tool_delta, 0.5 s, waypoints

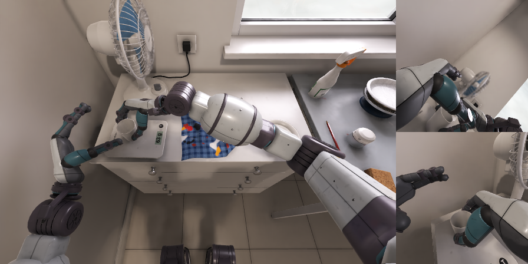R -259 511 319, -51 77 -39, -73 -14 67, 53, tips 22 21 153, 30 95 154, 6 93 154. L -286 391 256, 67 -7 74, 72 32 -62, 119, tips 21 13 152, 30 -130 154, 6 -130 154. Camera 575, 0 86 52, 100 0 0

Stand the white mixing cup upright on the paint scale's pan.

R500500500500500500502t500499500i500501500m500501500 L500500500
